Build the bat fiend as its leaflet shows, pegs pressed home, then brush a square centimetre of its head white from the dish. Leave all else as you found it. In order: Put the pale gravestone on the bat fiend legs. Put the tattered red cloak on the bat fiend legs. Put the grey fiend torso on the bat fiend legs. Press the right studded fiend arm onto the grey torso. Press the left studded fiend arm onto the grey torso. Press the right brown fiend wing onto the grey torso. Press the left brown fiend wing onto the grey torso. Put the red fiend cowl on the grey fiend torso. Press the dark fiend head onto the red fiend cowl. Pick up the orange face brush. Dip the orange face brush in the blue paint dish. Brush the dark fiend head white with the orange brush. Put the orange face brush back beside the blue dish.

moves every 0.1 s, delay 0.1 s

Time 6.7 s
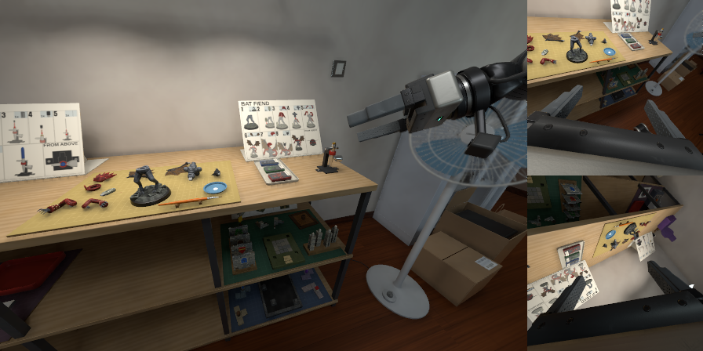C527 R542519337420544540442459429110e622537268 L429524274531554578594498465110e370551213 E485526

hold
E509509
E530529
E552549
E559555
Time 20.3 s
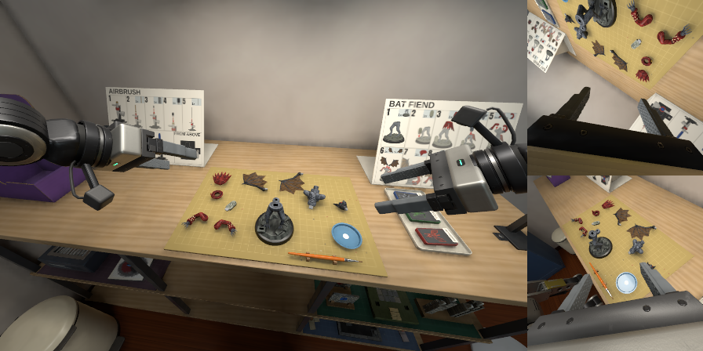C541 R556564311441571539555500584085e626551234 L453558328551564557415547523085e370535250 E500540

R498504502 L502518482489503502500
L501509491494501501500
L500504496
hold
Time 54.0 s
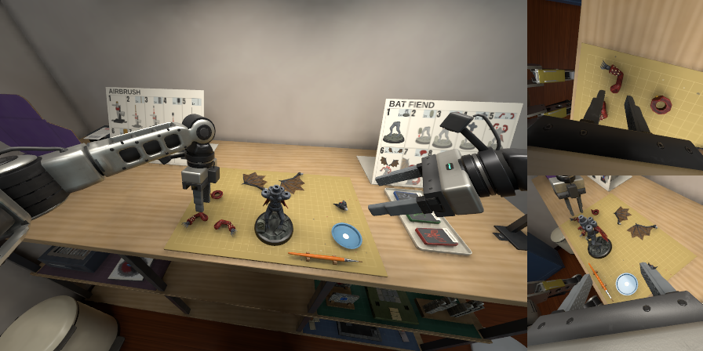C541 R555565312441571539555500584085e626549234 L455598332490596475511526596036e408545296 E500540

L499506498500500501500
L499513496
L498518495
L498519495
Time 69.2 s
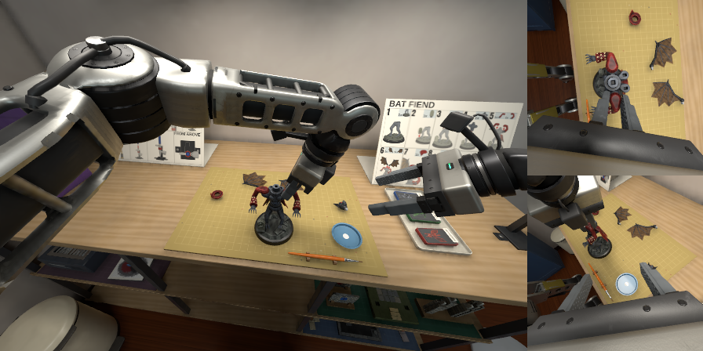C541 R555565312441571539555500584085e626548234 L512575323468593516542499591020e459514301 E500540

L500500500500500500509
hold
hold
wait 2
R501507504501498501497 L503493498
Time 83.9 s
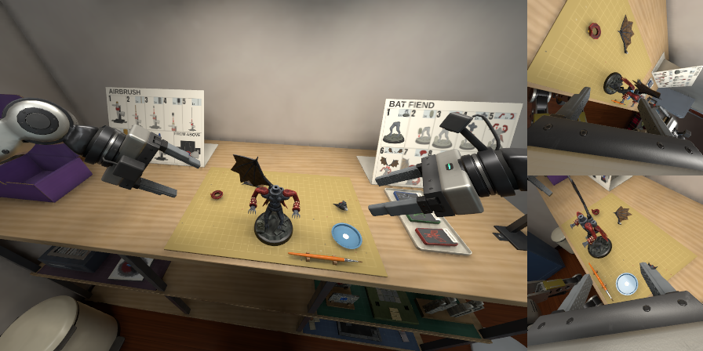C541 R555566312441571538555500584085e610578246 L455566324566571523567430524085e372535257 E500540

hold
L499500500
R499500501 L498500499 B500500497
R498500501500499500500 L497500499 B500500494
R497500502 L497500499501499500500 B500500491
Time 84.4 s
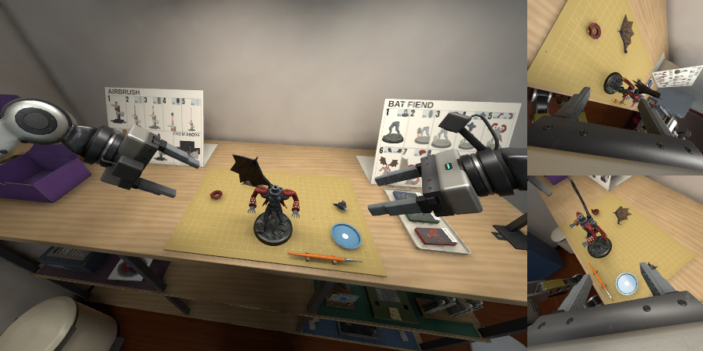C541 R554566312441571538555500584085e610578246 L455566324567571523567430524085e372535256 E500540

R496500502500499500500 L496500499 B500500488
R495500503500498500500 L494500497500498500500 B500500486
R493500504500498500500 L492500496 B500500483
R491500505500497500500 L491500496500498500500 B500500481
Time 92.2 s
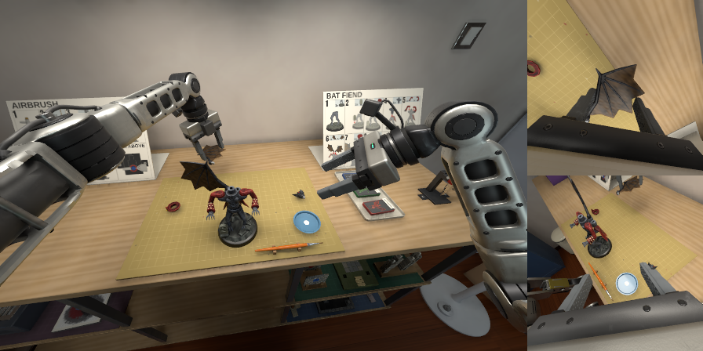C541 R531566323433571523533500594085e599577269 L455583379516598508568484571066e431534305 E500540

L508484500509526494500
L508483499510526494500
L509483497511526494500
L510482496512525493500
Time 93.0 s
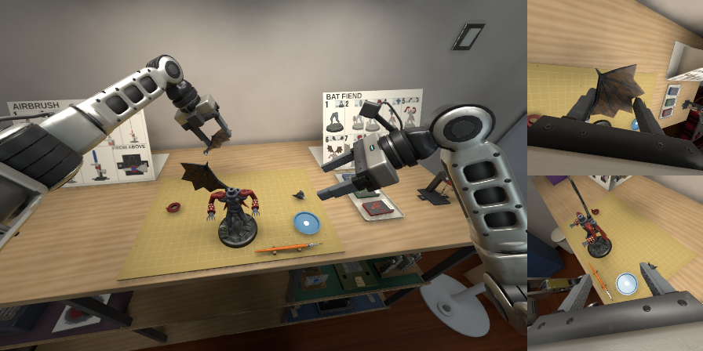C541 R531566323433571523533500594085e599577269 L464568376543588520590458495066e416536301 E500540

L519480484521518494500e472510485
L521480481524515495500
L523480477525511497500
L525481474527505500500
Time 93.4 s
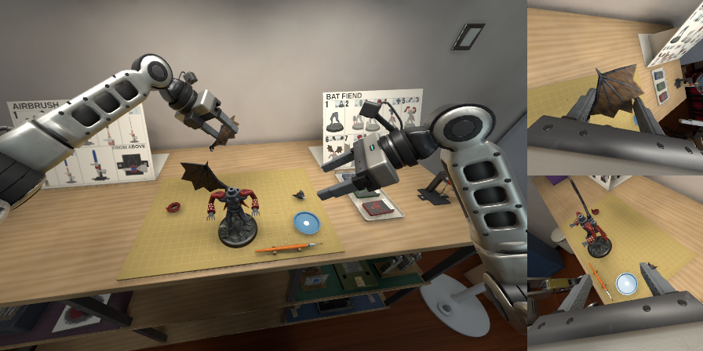C541 R531566323433571523533500594085e599577269 L472559369555576536582460459066e404539294 E500540

L526483472528500502500
L525488470527496504500
L524491469525492506500
L522494470524488507500
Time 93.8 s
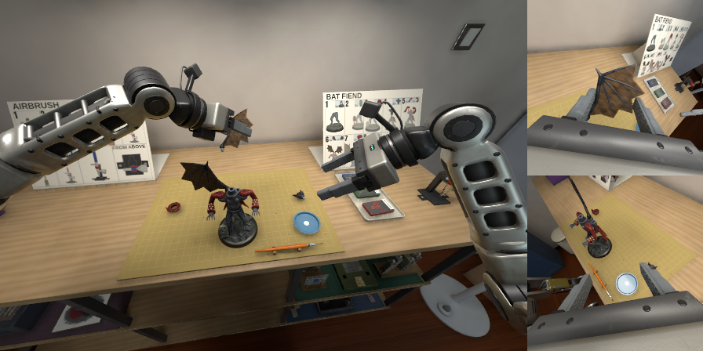C541 R531566323433571523533500594085e599577269 L483553356550558564584483449067e395542288 E500540

L520496472523485508500
L516499474522483509500
L514502476521481510500
L512506477519480510500
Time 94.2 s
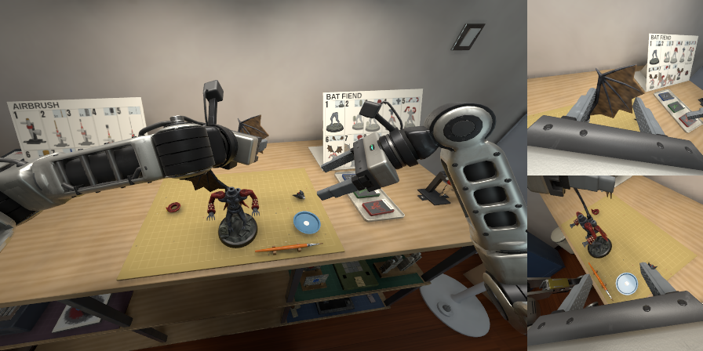C541 R531566323433571523533500594085e599577269 L491552344527537589594509468066e403546293 E500540

L510510479518480510500
L507513484515483509500
L505513489512486508500e535522504
L503513491510488507500e528550488
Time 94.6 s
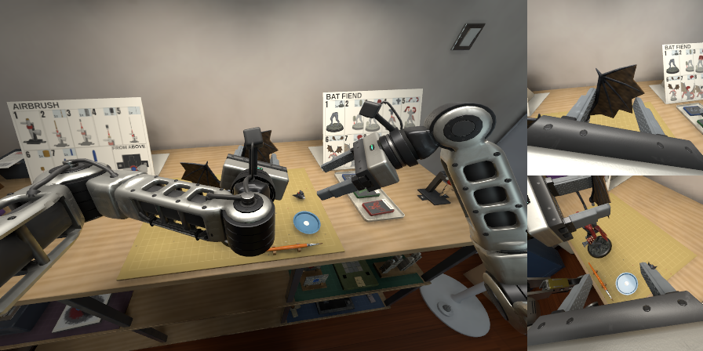C541 R531566323433571523533500594085e599577269 L495556336498515599597526498066e424551301 E500540

L502515492508489507500e523560478
L499516495507490506500e517547478
L499513497506492505500e511530483
L500508498504496503500e506517489
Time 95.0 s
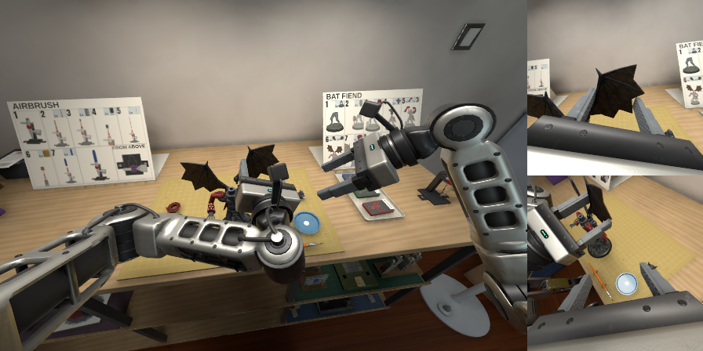C541 R531566323433571523533500594085e599577269 L495563333482503598593534516066e435571294 E500540

Le502509493
hold
Le500505496
hold
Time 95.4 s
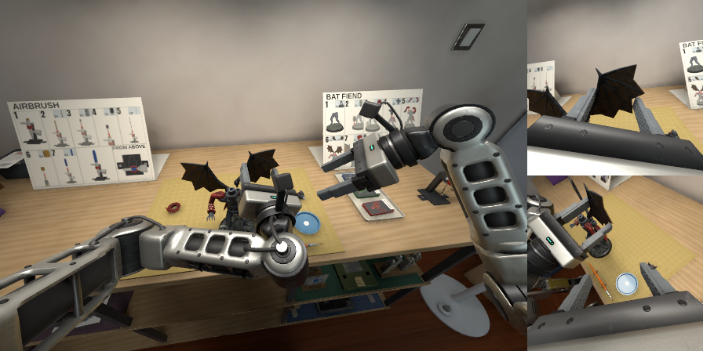C541 R531566323433571523533500594085e599577269 L495564333480500598592535519066e436577291 E500540

hold
hold
L500504500
L500508500500499499500e501509493
L500508500e501512491
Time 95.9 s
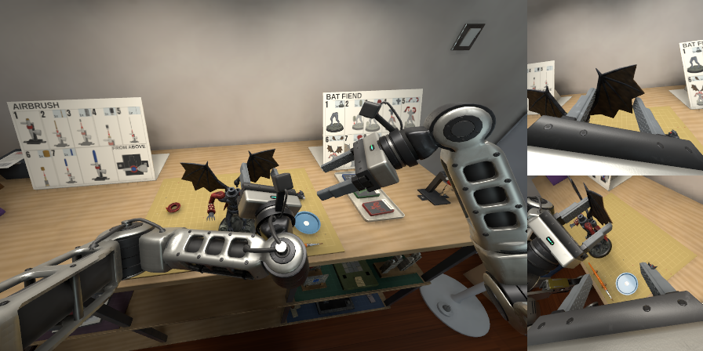C541 R531566323433571523533500594085e599577269 L495565333480500598592535519066e436578290 E500540

L500506499e501510492
L500503500e500508493
L500502500e500507494
Le501504496
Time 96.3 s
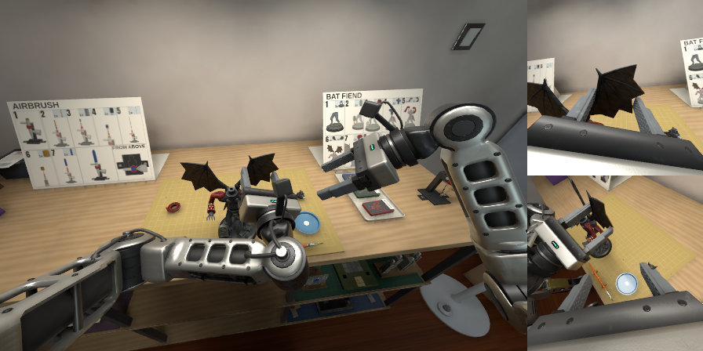C541 R531566323433571523533500594085e599577269 L495567333479500598592534519066e436582286 E500540

hold
hold
hold
L500503500
L500505500e500507494
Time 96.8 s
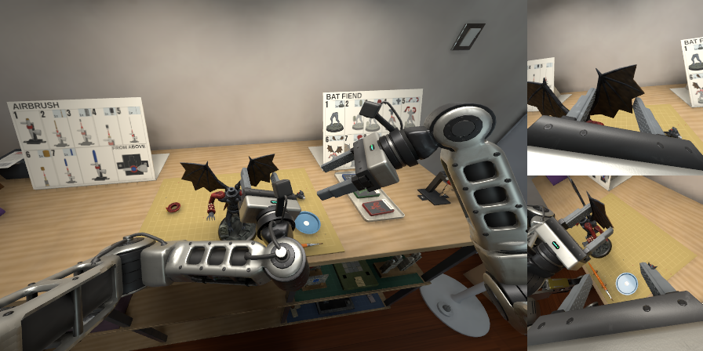C541 R531566323433571523533500594085e599577269 L495568333479500598592534520066e437583285 E500540

L500507500e500510490
L500506500e500509491
L500506500
L500504500
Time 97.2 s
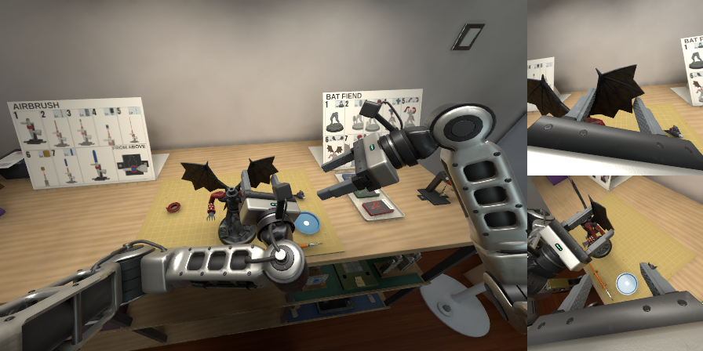C541 R531566323433571523533500594085e599577269 L495569333479500598592535520066e437586283 E500540

L500503500e501504496
L500501500e502506494
L500499500e502506494
L500498500e502505494
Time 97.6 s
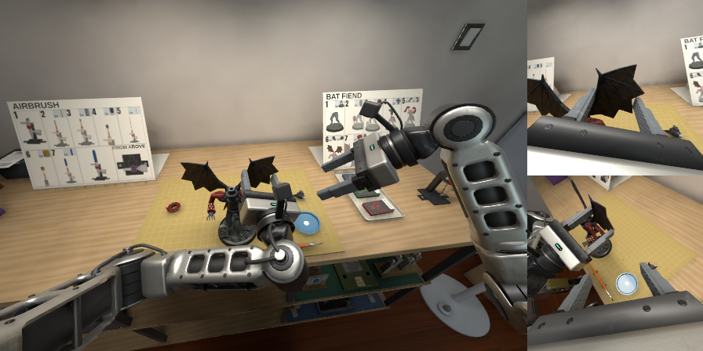C541 R531566323433571523533500594085e599577269 L495569333479500598592535520066e437587281 E500540

Le503505494
L501497499
hold
Le501502498
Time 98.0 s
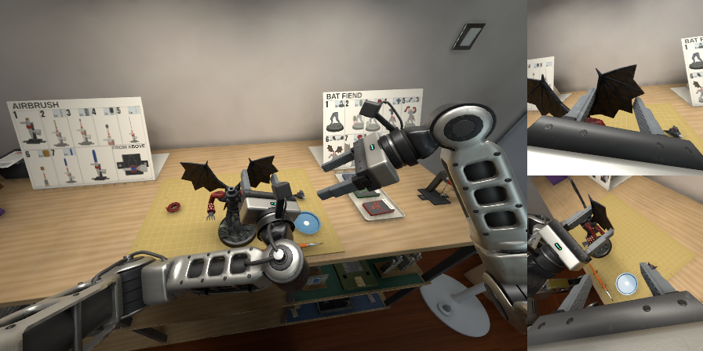C541 R531566323433571523533500594085e599577269 L495569333479500598592534520066e438589279 E500540

hold
hold
L500500500
L500501500500500502510e500504494
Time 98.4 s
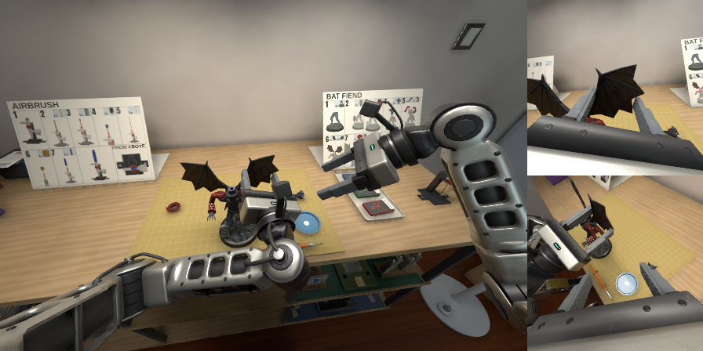C541 R531566323433571523533500594085e599577269 L495568332479501598592533519066e438590278 E500540

hold
L499501500500500501500
hold
hold
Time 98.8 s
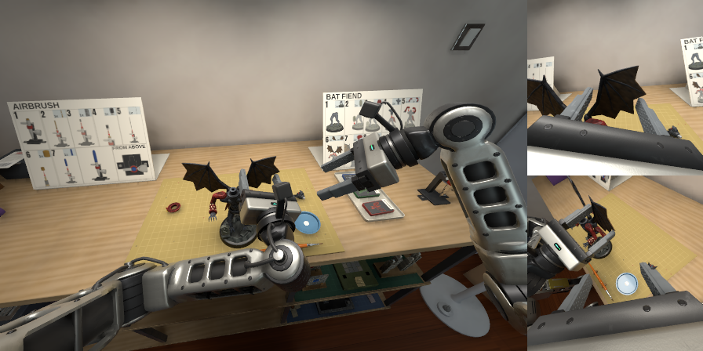C541 R531566323433571523533500594085e599577269 L495569333479500598592534520076e438591276 E500540

hold
L502501492e504507492
L503500482e508513483
L502495474e510517475
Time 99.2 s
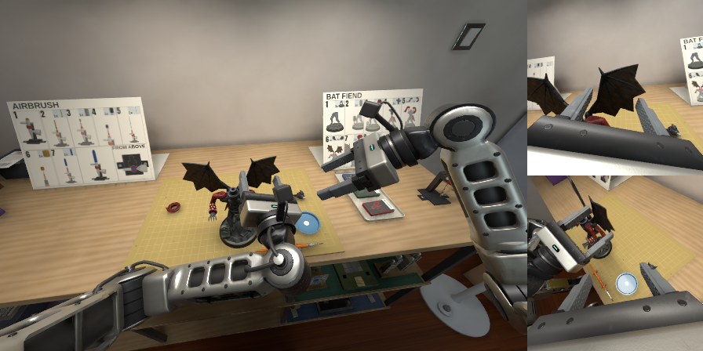C541 R531566323433571523533500594085e599577269 L496569330479500598592534519076e439592275 E500540

L497490470502501500500e506518470
L485482472511504498500e483513474
L473476478521507496476
L463477484526509496500
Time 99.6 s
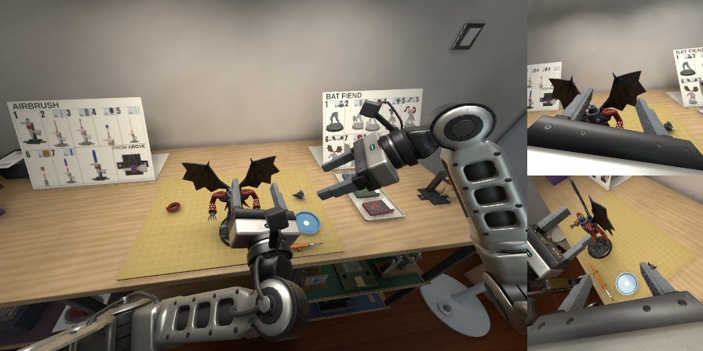C541 R531566323433571523533500594085e599577269 L492563318483490598593530519074e438599264 E500540

L456481489526511496500
L449489494522512496500
L445497499517512496500e418454484
L444508505509511497500e428448480
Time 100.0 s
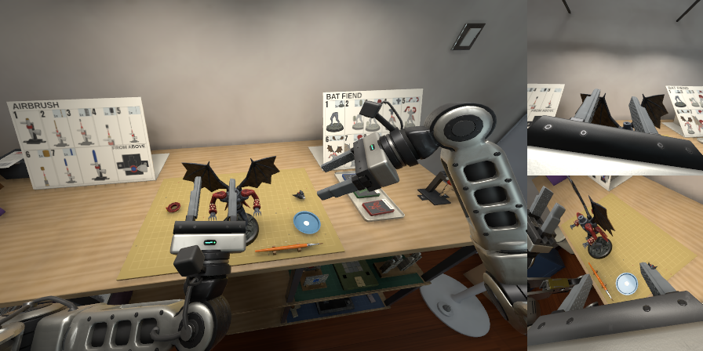C541 R531566323433571523533500594085e599577269 L472557314497458591598518512052e406591260 E500540

L445517511500509498500e441447476
L448526516490507498500e455449475
L451534519482504498500
L457539520476502498500
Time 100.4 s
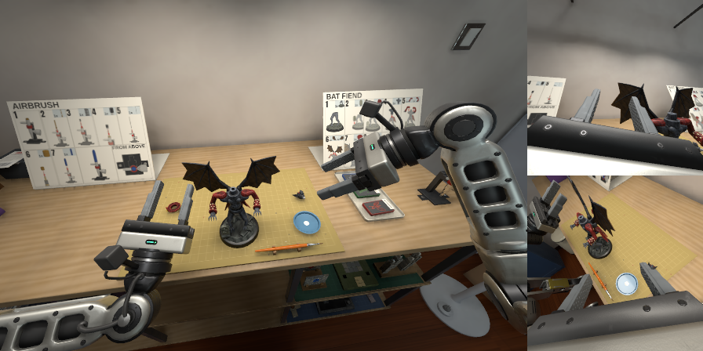C541 R531566323433571523533500594085e599577269 L449565319508462592599515497052e380568250 E500540

L464541519473501498500
L471539517471500499500
L476537516471499499500
L480534514471498498500
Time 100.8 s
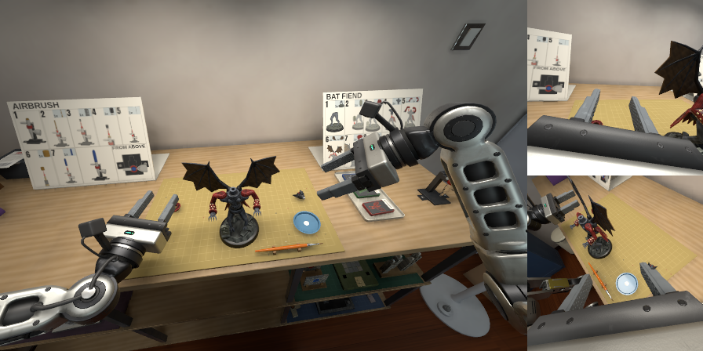C541 R531566323433571523533500594085e599577269 L434582327509502600599511491052e372552243 E500540

L483533512471498499500
L487530510471498499500
L490527508472498498500
L493520504476498498500
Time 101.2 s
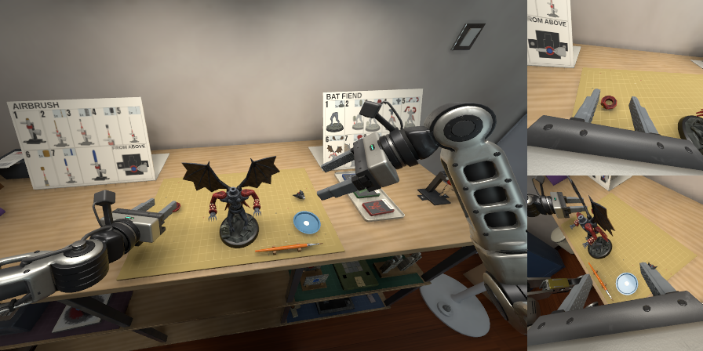C541 R531566323433571523533500594085e599577269 L428596333507542591599505490052e370546243 E500540

L497513501481498498500
L499507500488499499500
L500503500494500499500
hold
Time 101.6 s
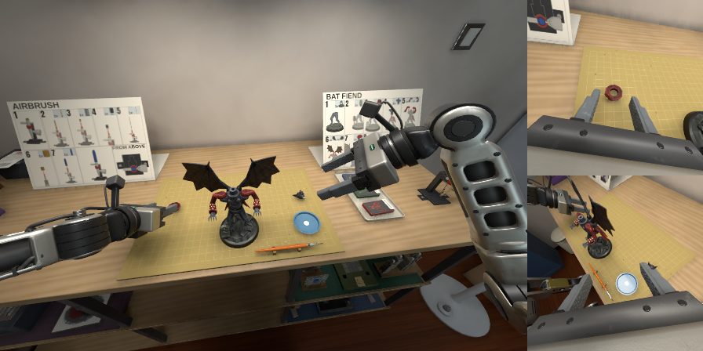C541 R531566323433571523533500594085e599577269 L426600334507562578600500491052e370545246 E500540

hold
hold
L500504503
L500508506499500501500
L501511509
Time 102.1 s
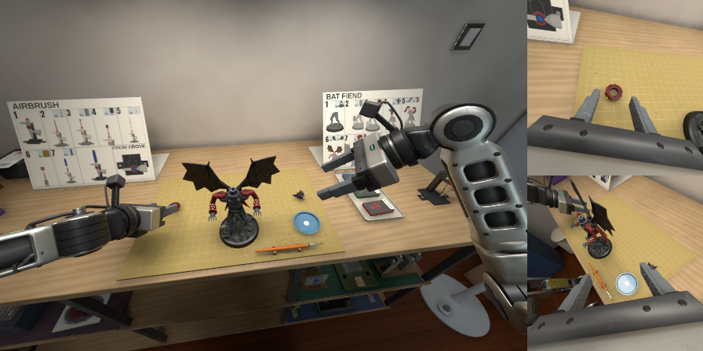C541 R531566323433571523533500594085e599577269 L426601334507562578600500491052e370545246 E500540

L501512511499500500500
L501512512
L501511512
L501509510
